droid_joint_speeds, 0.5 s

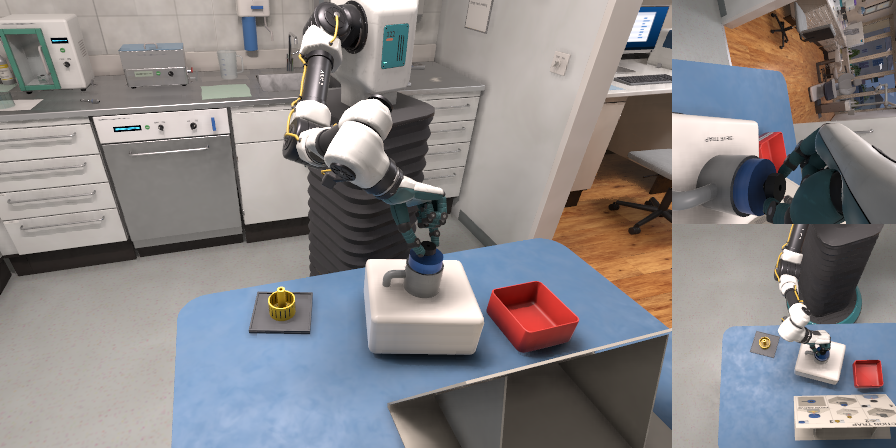R joints 40 32 81 74 -98 -101, 574 -329 197, 54 10 -84, -18 98 0, 14, tips 17 27 124, 15 67 125, 6 45 63, -10 43 56, -22 42 51. Torso joints 452. Base. Camera 969 -798 623, -69 47 -55, 55 83 2

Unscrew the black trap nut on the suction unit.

[-0.26, -0.41, 0.56, -1.43, 0.29, 1.75, 0.78, -0.001, -0.010, 0.001, 0.000, 0.008, 0.000, 0.000, 0.001, 0.006, 0.000, -0.001, 0.002, 0.000, 0.000, 0.000, 0.000, 0.000, 0.000, 0.000]
